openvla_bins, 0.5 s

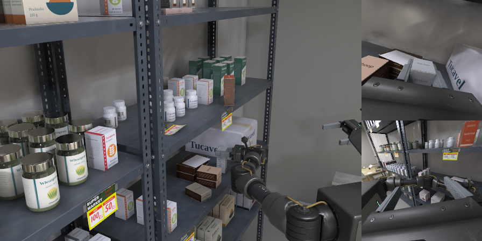R 606 55 1405, -98 13 -13, -18 -46 87, 110. L 193 156 1793, -94 -6 33, 34 -31 89, 44. Camera 838, -1 -95 -32

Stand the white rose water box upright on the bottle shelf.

128 128 128 128 128 128 255 128 119 125 128 128 128 79
